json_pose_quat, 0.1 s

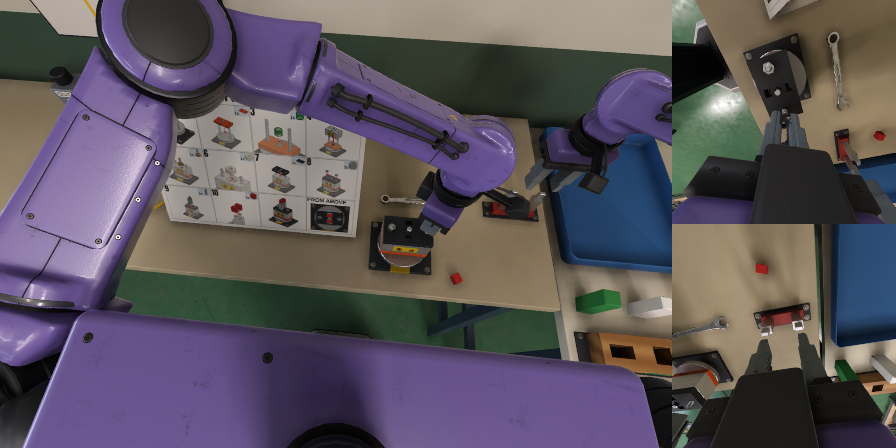R 484 -362 132, 0 0 -100, 0 -100 0, 38. L 367 -142 143, 0 0 -100, 88 -47 0, 12. Base. Head 6 66. Camera 109 5 680, 41 4 -91, 10 -99 0
{"right": {"position": [0.484, -0.362, 0.132], "rotation": [0.001, -1.000, -0.001, 0.000], "gripper": 0.038}, "left": {"position": [0.367, -0.142, 0.143], "rotation": [0.001, -0.857, -0.516, -0.002], "gripper": 0.012}, "base": [0.000, 0.000, 0.000], "head": [0.102, 1.150]}

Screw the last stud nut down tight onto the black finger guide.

{"right": {"position": [0.484, -0.361, 0.132]}, "left": {"position": [0.369, -0.141, 0.142], "rotation": [0.001, -0.851, -0.525, 0.000], "gripper": 0.000}}
